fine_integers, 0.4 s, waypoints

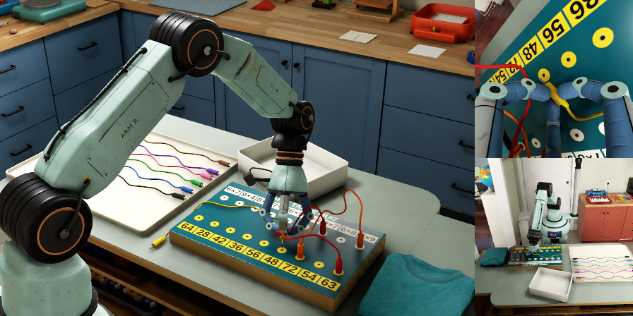R 413 -186 858, -45 -21 -87, 79 36 -50, 11, tips 0 -13 131, 13 6 132, -12 6 133. Base. Camera -542 -748 1669, 71 51 -49, 57 -82 -2
41250,-18584,85818,-15144,-23496,6243,1096,0,-1263,13107,1278,603,13237,-1238,584,13255,0,0,0

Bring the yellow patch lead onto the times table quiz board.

41340,-18572,86408,-14999,-23557,6166,0,0,-1231,13104,886,505,13035,-844,478,13050,-26,-11,2
